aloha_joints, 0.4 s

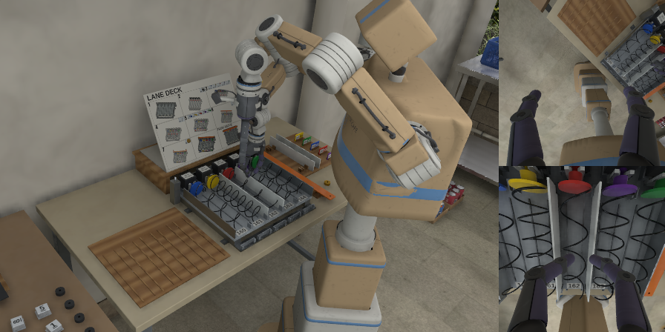R joints 77 40 -108 99 -67 -15 -77, 345 -303 132, 0 -4 -100, -71 -70 3, 22, tips 0 -19 146, 0 19 147. L joints 136 3 -116 82 -76 48 -106, 394 112 495, 0 0 -100, 0 -100 0, 126, tips 0 75 146, 0 -74 147. Torso joints 721. Base. Camera 410 1135 1105, -3 -83 -55, -100 -2 9
[2.371, 0.046, -2.019, 1.423, -1.322, 0.844, -1.844, 1.00, 0.000, 0.075, 0.146, 0.000, -0.074, 0.147, 1.337, 0.704, -1.879, 1.723, -1.169, -0.268, -1.348, 0.17, 0.000, -0.019, 0.146, 0.000, 0.019, 0.147, 0.721, 0.000, 0.000, 0.000]

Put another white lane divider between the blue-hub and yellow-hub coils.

[2.370, 0.048, -2.019, 1.425, -1.321, 0.842, -1.844, 1.00, 0.000, 0.075, 0.146, 0.000, -0.074, 0.147, 1.354, 1.065, -1.958, 1.778, -1.036, -0.235, -1.673, 0.18, 0.000, -0.020, 0.146, 0.000, 0.019, 0.147, 0.722, 0.000, 0.000, 0.000]
